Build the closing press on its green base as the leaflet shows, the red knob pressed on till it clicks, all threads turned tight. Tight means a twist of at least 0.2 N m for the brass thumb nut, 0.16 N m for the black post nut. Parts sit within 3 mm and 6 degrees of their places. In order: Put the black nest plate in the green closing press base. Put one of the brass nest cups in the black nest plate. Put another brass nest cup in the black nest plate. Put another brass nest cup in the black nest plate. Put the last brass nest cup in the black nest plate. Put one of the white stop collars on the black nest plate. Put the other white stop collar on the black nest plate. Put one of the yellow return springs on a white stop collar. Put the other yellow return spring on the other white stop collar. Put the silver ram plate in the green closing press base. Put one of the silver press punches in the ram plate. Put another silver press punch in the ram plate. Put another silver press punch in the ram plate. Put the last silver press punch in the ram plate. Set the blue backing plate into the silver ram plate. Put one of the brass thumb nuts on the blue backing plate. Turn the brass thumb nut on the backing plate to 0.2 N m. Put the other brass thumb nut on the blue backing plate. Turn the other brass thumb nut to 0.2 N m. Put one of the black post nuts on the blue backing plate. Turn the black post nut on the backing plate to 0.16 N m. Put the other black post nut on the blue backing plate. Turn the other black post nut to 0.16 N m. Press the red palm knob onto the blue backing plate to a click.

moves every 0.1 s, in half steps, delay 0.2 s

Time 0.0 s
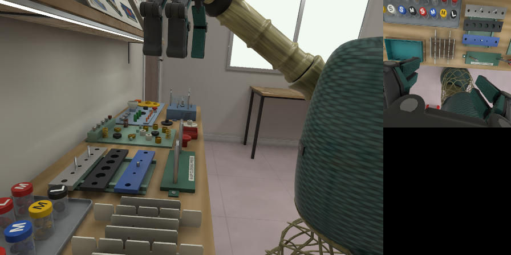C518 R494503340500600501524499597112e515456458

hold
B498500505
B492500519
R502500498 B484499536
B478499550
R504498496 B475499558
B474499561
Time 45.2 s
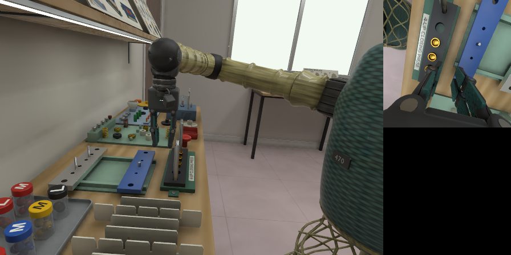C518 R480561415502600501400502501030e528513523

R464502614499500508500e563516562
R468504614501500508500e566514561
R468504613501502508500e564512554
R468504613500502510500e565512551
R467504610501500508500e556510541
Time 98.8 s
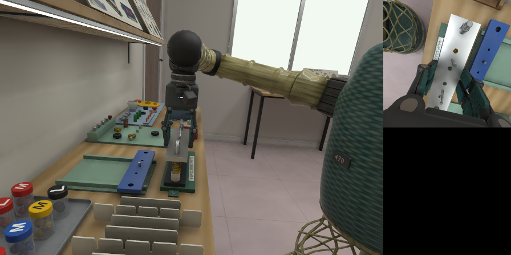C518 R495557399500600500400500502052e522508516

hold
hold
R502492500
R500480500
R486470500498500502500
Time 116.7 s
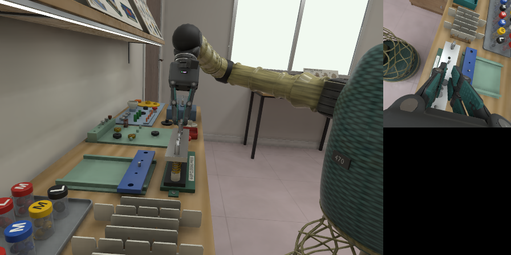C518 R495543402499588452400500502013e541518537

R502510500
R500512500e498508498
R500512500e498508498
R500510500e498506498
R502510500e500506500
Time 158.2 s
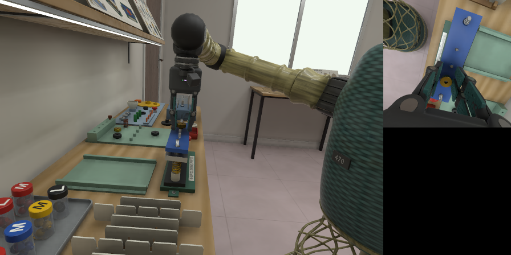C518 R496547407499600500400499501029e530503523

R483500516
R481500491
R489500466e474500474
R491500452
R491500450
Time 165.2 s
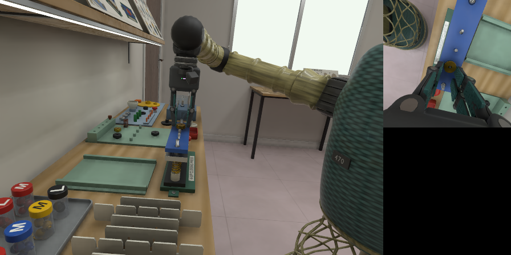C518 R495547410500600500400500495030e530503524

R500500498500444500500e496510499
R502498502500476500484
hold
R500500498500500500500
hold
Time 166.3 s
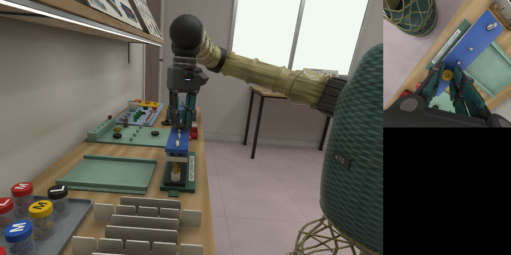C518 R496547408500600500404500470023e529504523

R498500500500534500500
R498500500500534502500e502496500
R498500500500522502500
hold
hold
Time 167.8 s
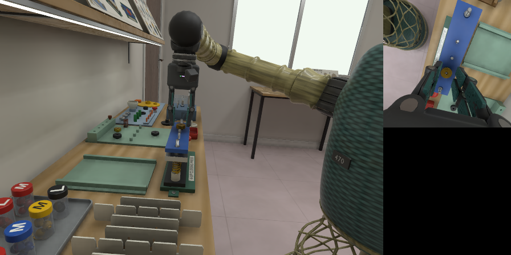C518 R494543409500600500400500499032e530501523

R431518568e522524530
R428542576501502506500e529530537
R431556578500502510500e532536539
R436566577500502514500e534540540
R436568575500502514500e535536538
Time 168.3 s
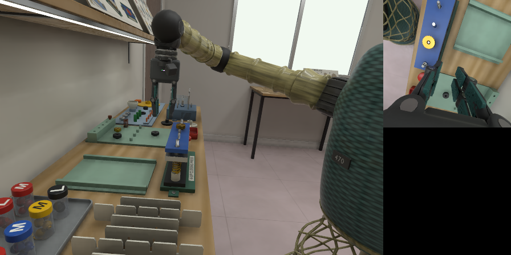C518 R478546426497600500400497500032e537508531

R432566574502500514500e530532531
R426560576502500510500e521528521
R418544572502502502500e505522507
R410528569499502494500e485516490
R410510561500500488500e473504478
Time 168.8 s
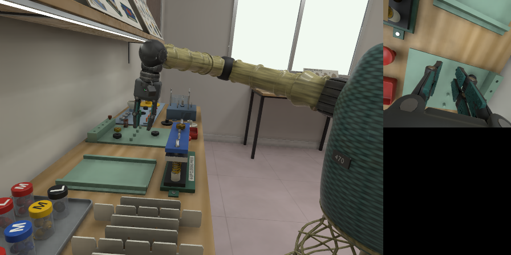C518 R458563447488599500401488501032e542516538

R417496554500500484500e464496468
R435492543502500488500e466494469
R453494531501500494500e477498478
R473500518
R487504506
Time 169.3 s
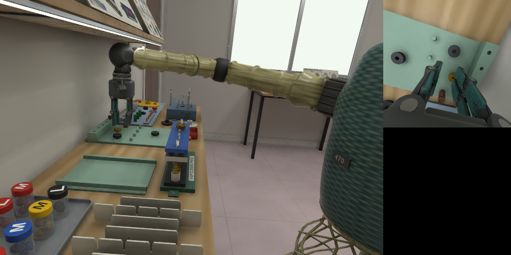C518 R435565463501600499400501501032e534516531

R496504499
hold
hold
hold
hold
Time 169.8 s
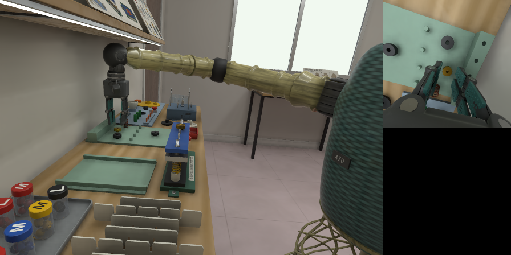C518 R434565464500600500400500501032e534516530

R500510500
R500520502
R499528504
R500528502
R500520500
R500510500
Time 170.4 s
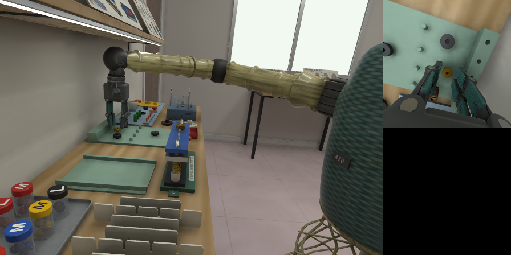C518 R433570465500600500400500501032e534518530

hold
R500500498
R500498498500502500485
hold
hold
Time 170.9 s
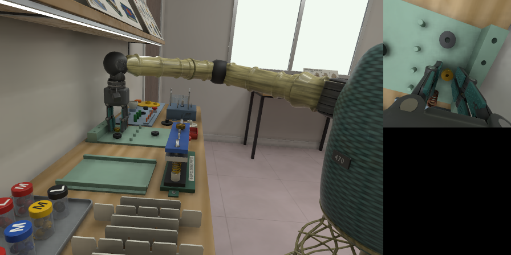C518 R433573465500600500400500502029e534518531

hold
hold
hold
R500486498
R503474496e502494500
R514468486501500504500e505496505
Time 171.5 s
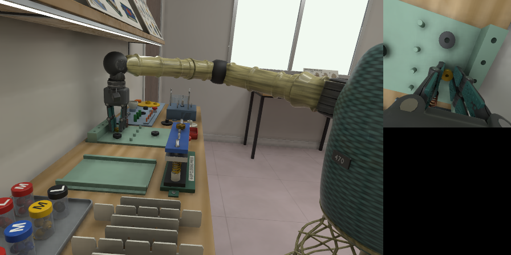C518 R433572465500600500400500502022e534518531

R531472472501500508500
R549480455500500514500
R568488440499500520500
R580486427501498520500e529500525
R583478420500498514500e514500512
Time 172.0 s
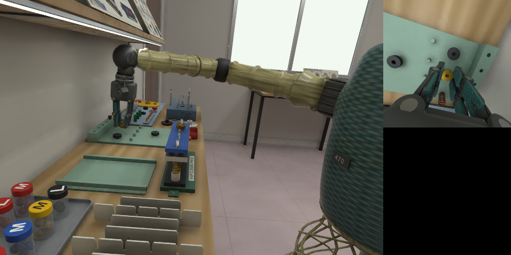C518 R444566455489599500401489502022e539516535

R580470413499500504500
R575460410499500494500
R569450407500500488500e465470464
R565446407500500484500e456472455
R561444408501500482500e453466448
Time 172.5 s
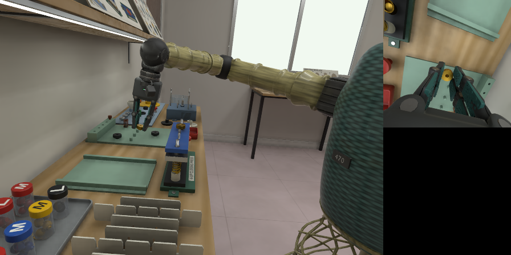C518 R467555429487599501401487502022e537511533

R559442408500500484500e454466446
R559444404500500488500e455462440
R562450402500500490500e457462439
R565462405499500492500e460468441
R562478412e464476444
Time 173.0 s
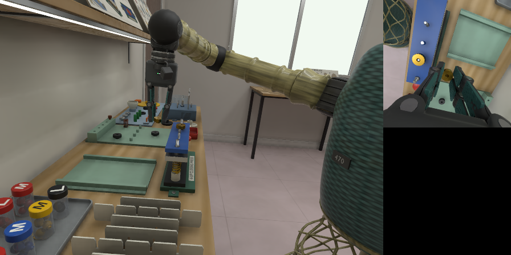C518 R484541404498600501400498502022e525501518

R551496431e472488457
R536514451498500498500
R518518474
R507512491
R503504496
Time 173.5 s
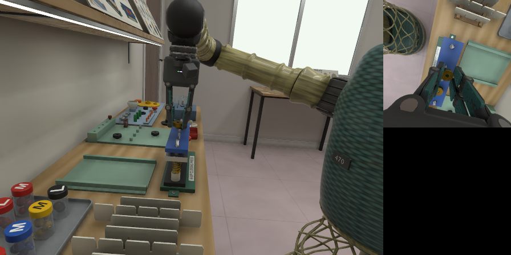C518 R495542391499600501400499502022e519498507

hold
hold
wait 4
R500502498
R502506498
R502510500
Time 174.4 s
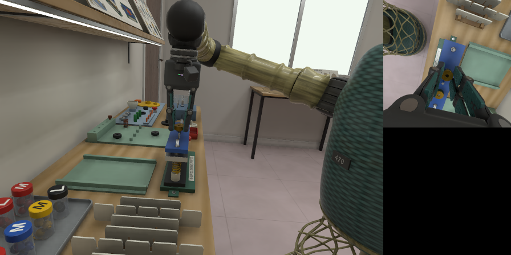C518 R495543390500600500400500502022e519498507

R502510500
R500510498
R500512498
R500508500
hold
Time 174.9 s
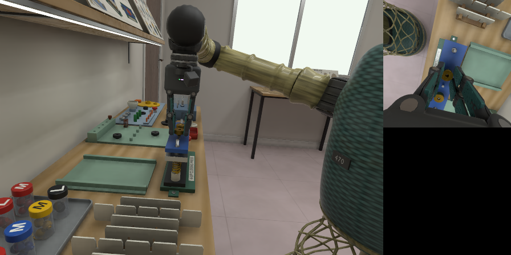C518 R495546390500600500400500502022e518499507

hold
R500500500500500500510
R500500500500500500505
hold
hold
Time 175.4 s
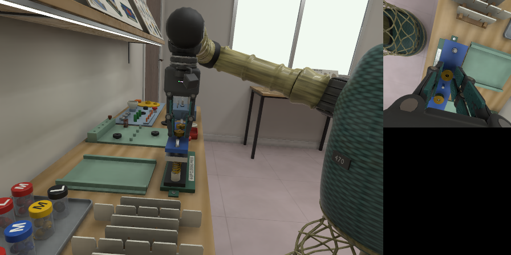C518 R495546390500600500400500502028e518500508

hold
R500502500
R498504500
R492502499
R487500494e493508493
R490500476e485504479
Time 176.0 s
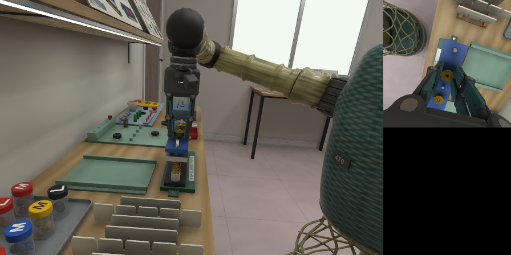C518 R495547390500600500400500502028e518500507

R496500463e482498473
R507500471
R517500495
R516500525
R510500542e524508542
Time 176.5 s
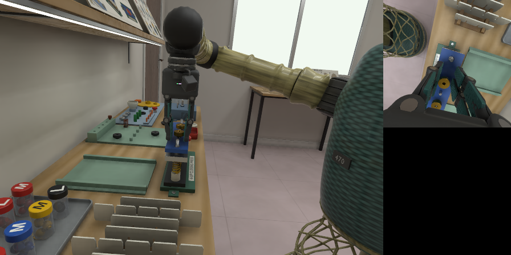C518 R496547385500600501400500502028e516499503

R509500548e526514544
R503500543
R490500525
R482500501
R484500475
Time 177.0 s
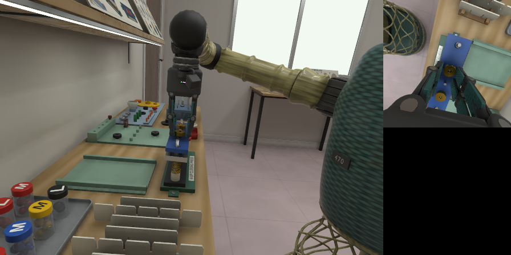C518 R496547395499600500400499502028e521501512

R488500458e475498464
R490500450e472498457
R495500457e479496466
R508500473497500504507
R517500495
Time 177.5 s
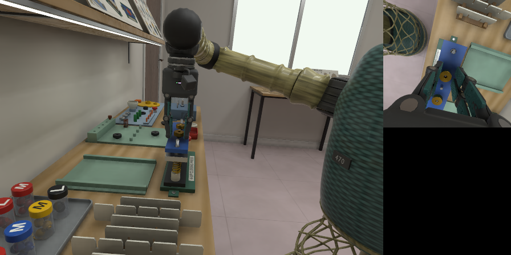C518 R495547386501600501400501502029e516500503

R517498523500500502500
R508498542e522508540
R508500550e526512542
R503500543e523508536
R490500525e511506518
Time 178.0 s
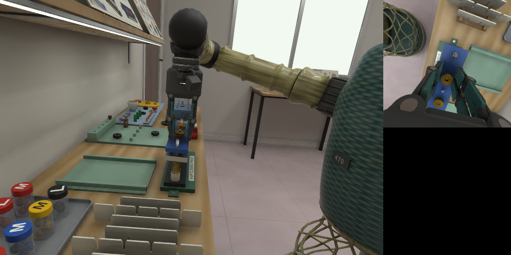C518 R496547392499600500400499501030e520501510

R482500501e497502495
R484500475e483498477
R488500458e476492462
R490500450e472494455
R495500457
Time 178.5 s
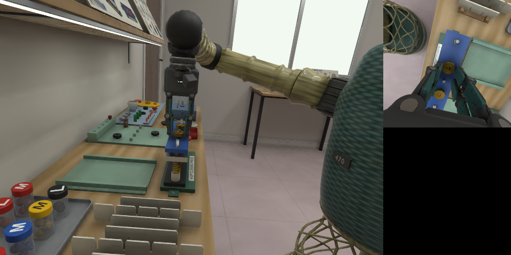C518 R494547392501600500400501501030e518501508

R508498473
R517498495
R515500523
R510500542e522512540
R509500548
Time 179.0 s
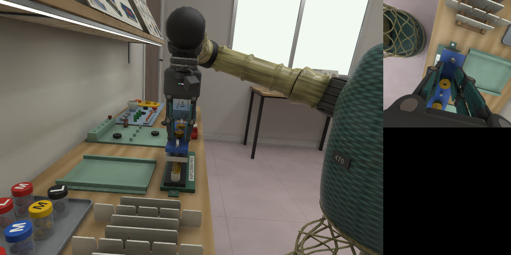C518 R496547386499600500400499501029e517499505

R503500543
R490500525
R479500503
R484500475e482502475
R488500458e474500462
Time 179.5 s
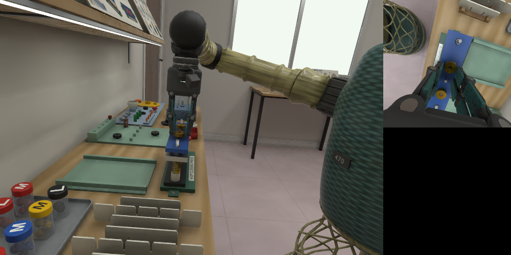C518 R495547395499600500400499501028e521501512

R490500450e472494455
R495500455
R508500473
R517500497
R515498523
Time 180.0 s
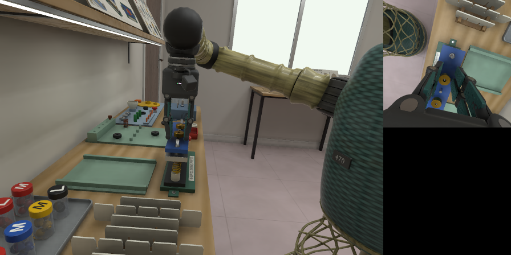C518 R495547385500600501400500502027e516500503

R509500536e519510533
R508500526
hold
hold
hold
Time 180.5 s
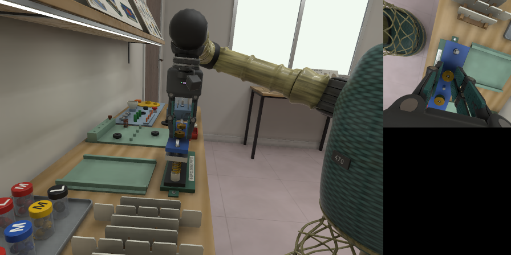C518 R496547390499600500400499502029e519500508

R505500519
R504500537
R493500531
R481500507e498506500
R481500479e483506479
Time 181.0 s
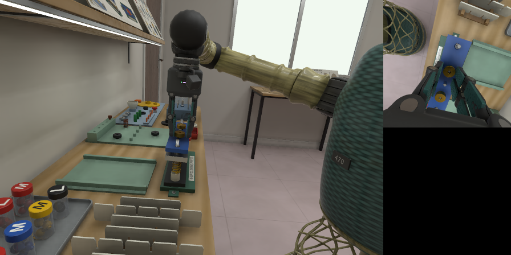C518 R496547395499600500400499502028e521501512

R490500460e475498464
R490500450e474494460
R491500452e476496460
R505500468e487494478
R518500491e502494502
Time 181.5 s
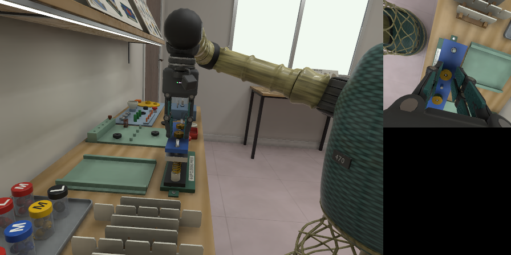C518 R494547387501600501400501501030e516501504

R517498519e514500524
R510498538e523506538
R509500548e526508542
R505500545e526508542
R491500529e515504523
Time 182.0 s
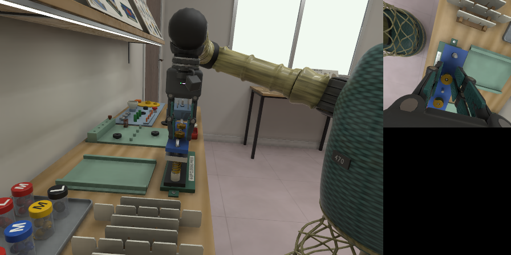C518 R496547390499600500400499501029e519501509

R482500509e500504500
R483500481e485500479
R488500460e476494462
R490500448e472492455
R492500448
